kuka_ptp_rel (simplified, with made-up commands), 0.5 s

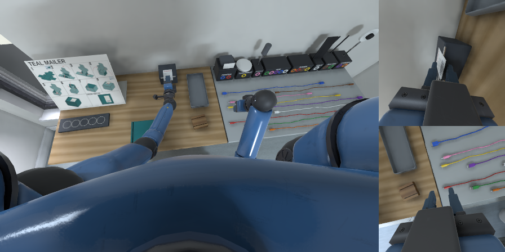R joints 18 -8 140 5 -110 -11, 397 -301 973, 37 -3 -93, -9 -100 0, 34. L joints -21 21 51 -103 -22 19, 723 54 857, 98 1 -20, -20 0 -98, 25. Torso joints 697. Base. Camera 86 -7 1597, 37 -5 -93, -12 -99 0

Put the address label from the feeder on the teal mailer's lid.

L: PTP_REL {A1 -0.04, A2 -0.01, A3 0.13, A4 0.75, A5 -0.08, A6 -0.74}
L: GRIP(0.0)
